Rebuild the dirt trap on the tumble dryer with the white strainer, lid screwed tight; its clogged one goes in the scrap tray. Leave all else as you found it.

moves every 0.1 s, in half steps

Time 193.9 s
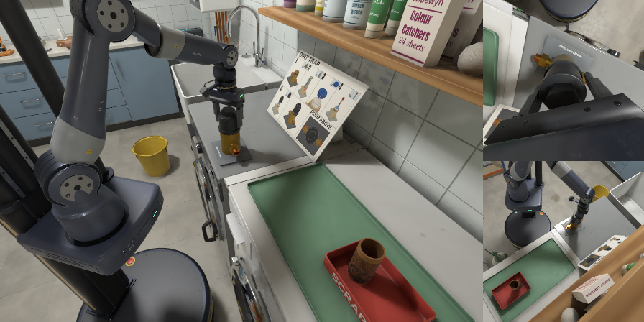C539 R484618450500600500411500546081e430522397

R500496498500406500500
R498498498500388500500
R498498498500384500500
R500498498500386500500
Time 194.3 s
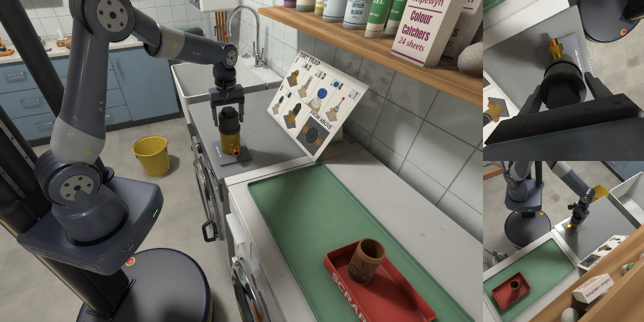C539 R484618450500600500407500464081e430521397

R500498498500386500500
R500498498500386502500
R498498498498386502500
R498500498500388500500
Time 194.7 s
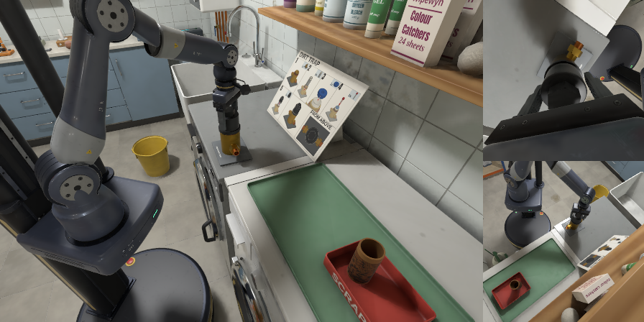C539 R484618450500600500467500406081e430522397

R498500498500396500460
R500498498500438500460
R500498500500480500460
R500498500500498500460
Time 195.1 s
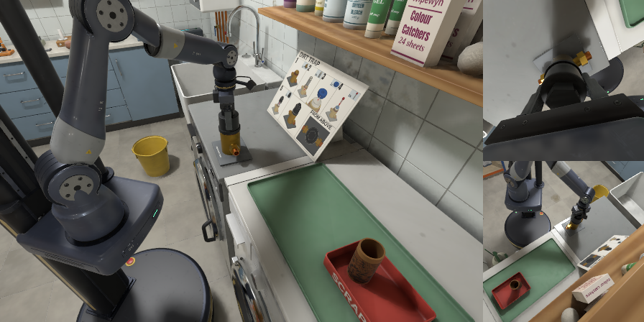C539 R484618450500600500506500400072e430521397

R500498500500500500490
R500498498500502500490
R500498498500502500490
hold
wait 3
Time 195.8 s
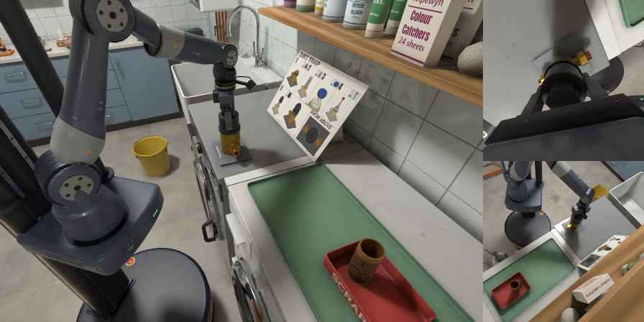C539 R484618450500600500505500400071e430521397

R500498500500544500500
R500500500500590500500
R500500500500604500500
R500500498500602498500
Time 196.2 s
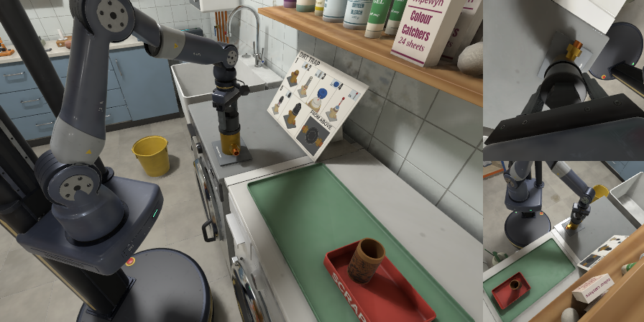C539 R484618450500600500446500416071e430522397

R500500498500584498500
R500500498500566498500
R500500498500556498500
R500498498500552498500
